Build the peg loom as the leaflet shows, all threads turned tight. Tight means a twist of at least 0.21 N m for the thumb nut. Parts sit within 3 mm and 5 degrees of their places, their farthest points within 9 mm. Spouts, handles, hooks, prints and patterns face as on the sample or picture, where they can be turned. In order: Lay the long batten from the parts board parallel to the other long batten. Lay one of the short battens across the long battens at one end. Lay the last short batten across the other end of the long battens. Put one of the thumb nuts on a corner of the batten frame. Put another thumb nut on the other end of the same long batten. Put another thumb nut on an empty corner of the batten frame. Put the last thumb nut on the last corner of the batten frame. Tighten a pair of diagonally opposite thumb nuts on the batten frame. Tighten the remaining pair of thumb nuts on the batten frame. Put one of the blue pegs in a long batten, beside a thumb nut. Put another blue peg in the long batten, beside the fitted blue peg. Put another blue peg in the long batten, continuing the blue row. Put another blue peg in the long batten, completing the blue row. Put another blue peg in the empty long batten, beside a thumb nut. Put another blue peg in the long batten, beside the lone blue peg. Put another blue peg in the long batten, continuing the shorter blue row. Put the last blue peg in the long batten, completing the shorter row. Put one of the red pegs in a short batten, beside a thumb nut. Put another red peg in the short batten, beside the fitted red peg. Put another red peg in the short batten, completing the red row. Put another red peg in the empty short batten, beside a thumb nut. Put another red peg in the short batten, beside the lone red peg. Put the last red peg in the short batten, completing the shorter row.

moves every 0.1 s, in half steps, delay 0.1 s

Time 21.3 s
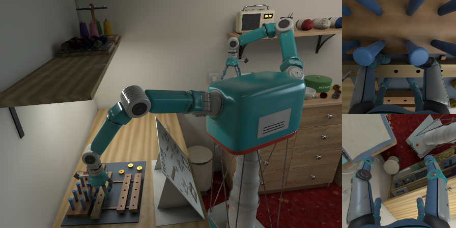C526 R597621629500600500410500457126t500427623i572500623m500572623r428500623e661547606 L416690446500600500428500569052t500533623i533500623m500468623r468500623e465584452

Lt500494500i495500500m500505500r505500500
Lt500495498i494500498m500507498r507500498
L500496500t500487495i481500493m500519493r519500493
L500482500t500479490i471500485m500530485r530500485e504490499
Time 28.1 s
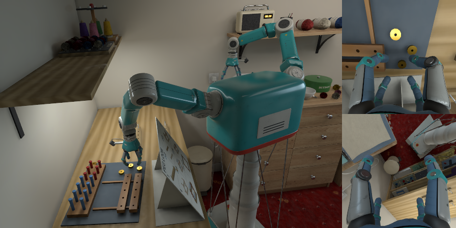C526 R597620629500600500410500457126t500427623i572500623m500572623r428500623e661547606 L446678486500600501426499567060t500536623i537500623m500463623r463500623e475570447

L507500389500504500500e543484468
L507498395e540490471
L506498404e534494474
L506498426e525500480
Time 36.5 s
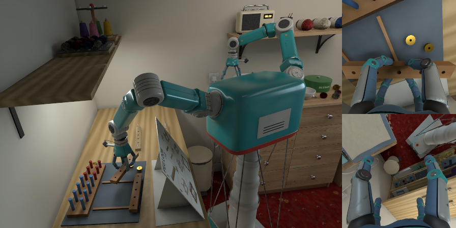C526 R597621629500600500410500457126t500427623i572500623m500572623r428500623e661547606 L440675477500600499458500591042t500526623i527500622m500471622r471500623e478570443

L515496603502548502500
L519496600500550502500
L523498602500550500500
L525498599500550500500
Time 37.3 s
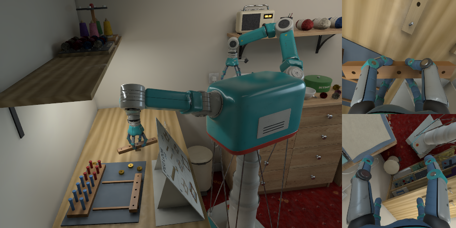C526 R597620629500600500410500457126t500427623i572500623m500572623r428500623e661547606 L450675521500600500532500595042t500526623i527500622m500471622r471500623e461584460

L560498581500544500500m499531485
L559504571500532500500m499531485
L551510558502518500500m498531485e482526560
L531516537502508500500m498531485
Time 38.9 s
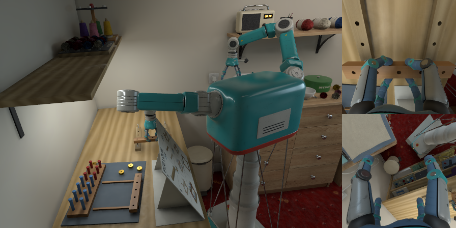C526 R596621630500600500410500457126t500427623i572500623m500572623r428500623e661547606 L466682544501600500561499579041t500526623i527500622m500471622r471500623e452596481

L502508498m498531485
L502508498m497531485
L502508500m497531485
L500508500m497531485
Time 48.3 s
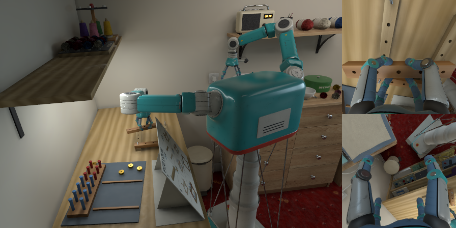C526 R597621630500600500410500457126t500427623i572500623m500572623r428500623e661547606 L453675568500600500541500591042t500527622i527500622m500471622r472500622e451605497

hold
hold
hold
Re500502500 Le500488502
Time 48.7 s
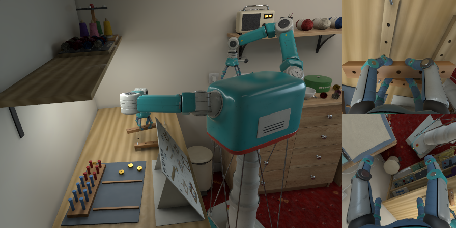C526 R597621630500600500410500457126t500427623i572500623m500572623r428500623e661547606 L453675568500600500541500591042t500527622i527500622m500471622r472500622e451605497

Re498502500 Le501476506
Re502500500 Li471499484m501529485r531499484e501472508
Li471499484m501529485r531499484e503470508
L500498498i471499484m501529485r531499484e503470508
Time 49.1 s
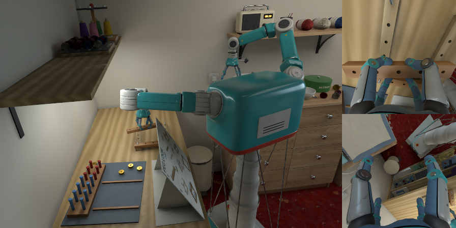C526 R597621630500600500410500457126t500427623i572500623m500572623r428500623e661547606 L453675568500600500541500591042t500527622i527500622m500471622r472500622e452601498

Li471499484m501529485r531499484e504474510
Li471499484m501529485r531499484
Li471499484m501529485r531499484
Li471499484m501529485r531499484
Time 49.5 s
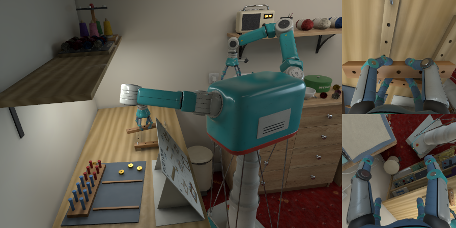C526 R597621630500600500410500457126t500427623i572500623m500572623r428500623e661547606 L453675568500600500541500591042t500527622i527500622m500471622r472500622e452596500

Li471499484m501529485r531499484
Li471499484m501529485r531499484
Li471499484m502529485r531499484
L507496529500510500500i471499484m502529485r531499484
L516496572500524500500i471499484m502529485r531499484
L523498602500530500500i471499484m502529485r531499484
L526498607500528500500i471499484m502529485r531499484
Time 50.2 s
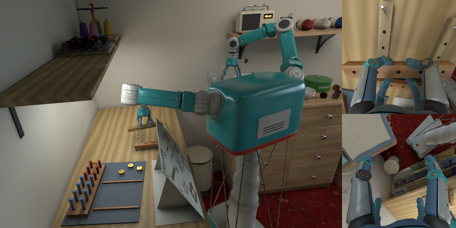C526 R596620629500600500410500457126t500427623i572500623m500572623r428500623e661547606 L454675575500600500549500587042t500527622i527500622m500471622r472500622e453597507

L525500597500520502500i471499484m502529485r531499484
L522504583500512502500i471499484m502529485r531499484
L516514558502506500500i471499484m502529485r531499484
L509522531i471499484m502529485r531499484
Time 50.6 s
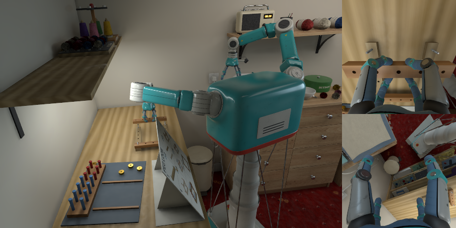C526 R597621629500600500410500457126t500427623i572500623m500572623r428500623e661547606 L459676596500600499562501579042t500527622i527500622m500471622r472500622e460603527

L502518510i471499484m502529485r531499484
Li471499484m502529485r531499484
Li471499484m502529485r531499484
Li471499484m502529485r531499484
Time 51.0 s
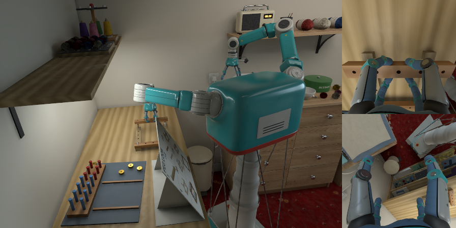C526 R597621630500600500410500457126t500427623i572500623m500572623r428500623e661547606 L460680600500600500562500578042t500527622i527500622m500471622r472500622e462606531

Li471499484m502529485r531499484
Li471499484m502529485r531499484
L502496498i471499484m502529485r531499484
L502494498i471498484m502529485r531498484
Li471498484m502529485r531498484
Li471498484m502529485r531498484
Li471498484m502529485r531498484
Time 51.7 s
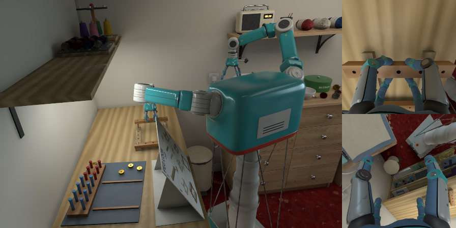C526 R596621630500600500410500457126t500427623i572500623m500572623r428500623e661547606 L460680600500600500562500578042t500527622i527500622m500471622r472500622e462606531

Li471498484m502529485r531498484
L502498498i471498484m502529485r531498484
L503502495i471498484m502529485r531498484
L503506495i471498484m502529485r531498484
L501506496i471498484m502529485r531498484
L502506498i471498484m502529485r531498484
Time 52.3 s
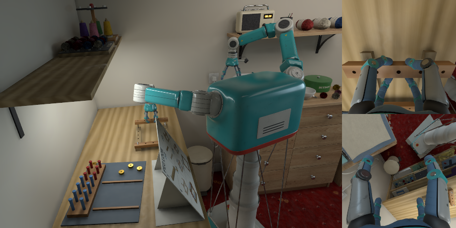C526 R596621630500600500410500457126t500427623i572500623m500572623r428500623e661547606 L460681600500600500562500578042t500527622i527500622m500471622r472500622e462606530

L502508498i471498484m502529485r531498484
L502508498i471498484m503529485r531498484
L500510498i471498485m503529486r531498484
L500514498i471498485m503529486r531498484
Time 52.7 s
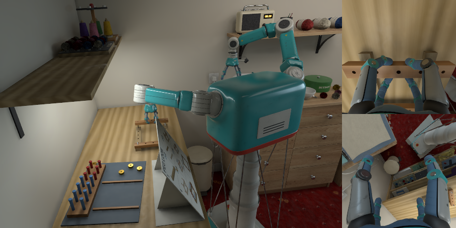C526 R597620629500600500410500457126t500427623i572500623m500572623r428500623e661547606 L460682600500600501562500578042t500527622i527500622m500471622r472500622e462607531

L500498498i471498485m503529486r531498484
Lt500480491i471498485m503529486r531498484
L500498500i471498484m503529485r531498484
Li471498485m503529486r531498484
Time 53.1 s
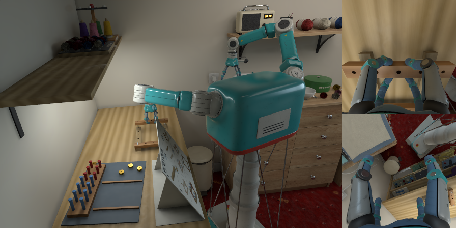C526 R596621630500600500410500457126t500427623i572500623m500572623r428500623e661548606 L460682600500600500562500578042t500527622i527500622m500471622r472500622e462607531

Li471498485m503529486r531498484
Li471498485m503529486r531498484
L502494498i471498485m503529486r531498484
L502486498i471498485m503529486r531498484
L500480498i471498485m503529486r531498484
Li471498485m503529486r531498484
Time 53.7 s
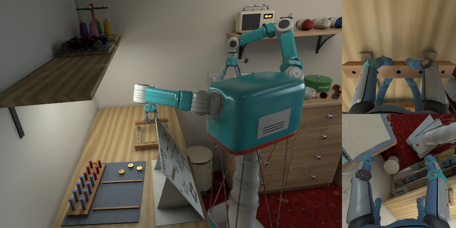C526 R596621630500600500410500457126t500427623i572500623m500572623r428500623e661547606 L460681600500600500562500578042t500527622i527500622m500471622r472500622e462607530

Li471498484m503529485r531498484
Li471498484m503529485r531498484
Li471498484m503529485r531498484
L500498500500498500500i471498485m503529486r531498484
L500502502i471498484m503529485r531498484
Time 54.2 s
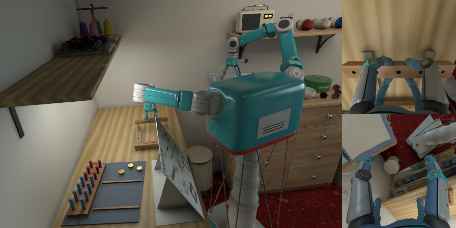C526 R596621630500600500410500457126t500427623i572500623m500572623r428500623e661547606 L460680600500600500562500578042t500527622i527500622m500471622r472500622e462606530

L500506502i471498484m503529485r531498484
L500508500i471498484m503529485r531498484
L500506498i471498484m503529485r530498484
L500506498i471498484m503529485r530498484
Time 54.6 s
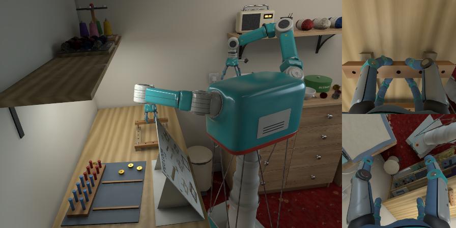C526 R596621630500600500410500457126t500427623i572500623m500572623r428500623e661547606 L460682600500600500562500579042t500527622i527500622m500471622r472500622e462607531

L500508500i471498484m503529485r530498484
L502510500i471498484m503529485r530498484
L502508498i471498484m503529485r530498484
L502506498i471498484m503529485r530498484
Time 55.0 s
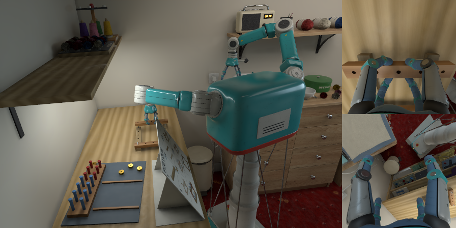C526 R596621630500600500410500457126t500427623i572500623m500572623r428500623e661547606 L460684600500600500562500579042t500527622i527500622m500471622r472500622e462608532

L500506498i471498484m503529485r530498484
L500508498i471498484m503529485r530498484
L502508500i471498484m503529485r530498484
L502506500i471498484m503529485r530498484
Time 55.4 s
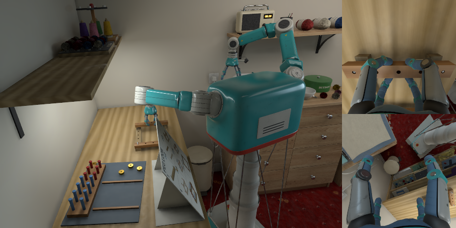C526 R596621630500600500410500457126t500427623i572500623m500572623r428500623e661547606 L460687600500600500562500579042t500527622i527500622m500471622r472500622e463610532

L500506498i471498484m503529485r530498484
L500508498i471498484m503529485r530498484
L502508498i471498484m503529485r530498484
L502508498i471498484m503529485r530498484
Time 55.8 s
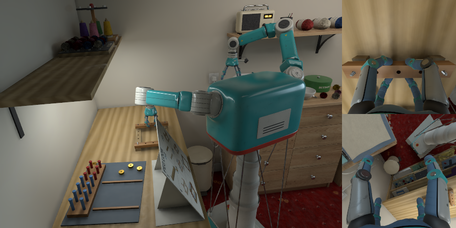C526 R596621630500600500410500457126t500427623i572500623m500572623r428500623e661547606 L460689600500600500562500579042t500527622i527500622m500471622r472500622e463611532

L502504498i471498484m503529485r530498484
Li471498484m503529485r530498484
Li471498484m503529485r530498484
Li471498484m503529485r530498484
Li471498484m503529485r530498484
Lt500489496i483498493m502517494r518498493
Lt500499500i498500500m500502500r502500500
Lt500501500i501500500m500499500r499500500
Lt500502500i502500500m500498500r498500500
L500490500m500498500r498500500
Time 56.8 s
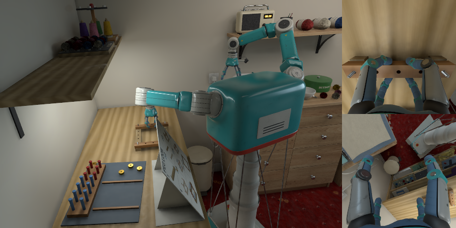C526 R597621629500600500410500457126t500427623i572500623m500572623r428500623e661547606 L460690600500600500562500579045t500529623i529500623m500470623r470500623e463612532

L500474500i501500500
L498458490
L495450472t500500499
L487454449t500501500i501500500m500501500
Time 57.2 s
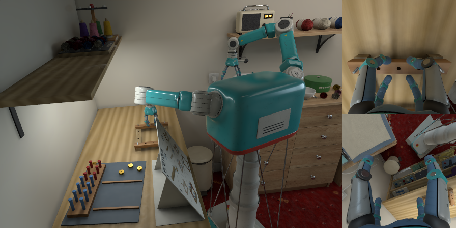C526 R597621630500600500410500457126t500427623i572500623m500572623r428500623e661547606 L460686600500600500562500579049t500530623i530500623m500468623r468500623e462609531

L479472422t500502500i502500500m500501500
L473488403m500500501
L474496395m500499500r499500500
L474496395m500499500
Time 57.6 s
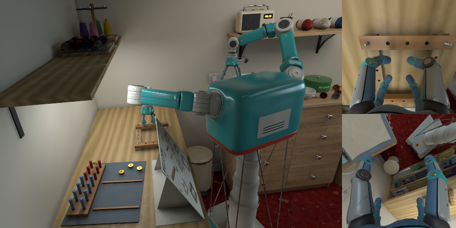C526 R597621630500600500410500457126t500427623i572500623m500572623r428500623e661548606 L456680585500600500562500579050t500532623i532500623m500468623r468500623e455603516

L474498395t500501500
L472498397
L472498397
L474498397
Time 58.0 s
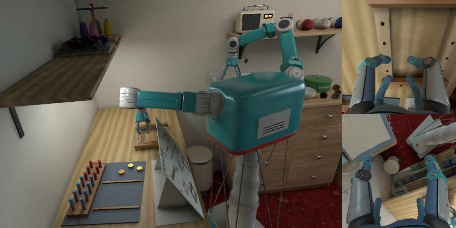C526 R596621630500600500410500457126t500427623i572500623m500572623r428500623e661548606 L450680562500600500562500579052t500533623i532500623m500468623r467500623e452598495

L474498397
L472496397
L472496397
L472498397
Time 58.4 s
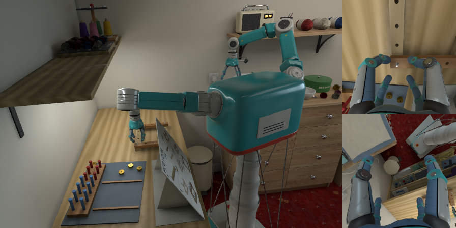C526 R597621629500600500410500457126t500427623i572500623m500572623r428500623e661547606 L444680540500600500562500579052t500533623i532500623m500467623r467500623e454592476

L474500395
L474498397
L472498397500502500500
L472498397
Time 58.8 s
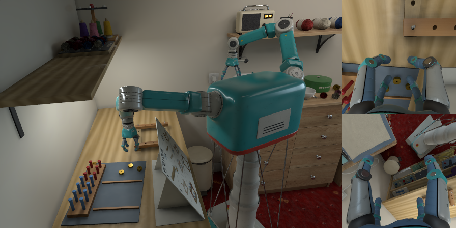C526 R597621629500600500410500457126t500427623i572500623m500572623r428500623e661547606 L438680518500600500562500579052t500533623i532500623m500467623r467500623e460585462

L472498397
L473504401e528484463
L477516411
L483526434
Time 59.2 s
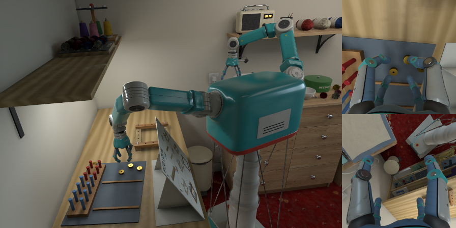C526 R597621629500600500410500457126t500427623i572500623m500572623r428500623e661548606 L432680495500600500562500578052t500533623i532500623m500467623r467500623e467580452

L491530461
L497526484
L499512496
L500502498
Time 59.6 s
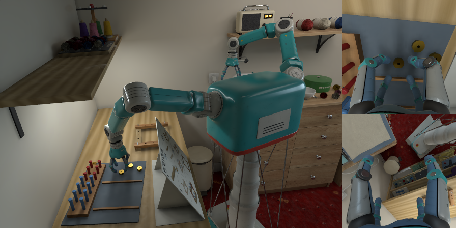C526 R597621629500600500410500457126t500427623i572500623m500572623r428500623e661548606 L430686486500600500562500578052t500533623i532500623m500467623r467500623e467581452

hold
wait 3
L500498502
L500500502
hold
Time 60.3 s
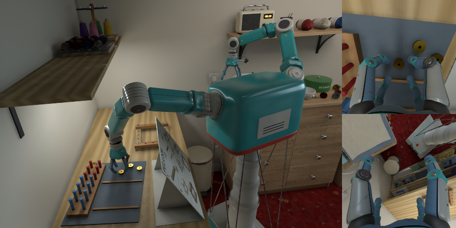C526 R597620629500600500410500457126t500427623i572500623m500572623r428500623e661548606 L430687486500600500562500578052t500533623i532500623m500467623r467500623e466581452

hold
hold
L502510498t500496500i496500500m500504500r504500500
L502524498
L500526498t500496500i496500500m500504500r505500500
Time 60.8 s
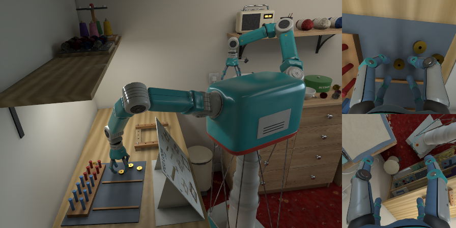C526 R597620629500600500410500457126t500427623i572500623m500572623r428500623e661548606 L430688486500600500562500578051t500532623i532500623m500468623r468500623e466581452

L500520498t500496500i496500500m500504500r504500500
L500510498t500496500i496500500m500504500r504500500
Lt500496500i496500500m500504500r504500500
Lt500496500i496500500m500504500r504500500
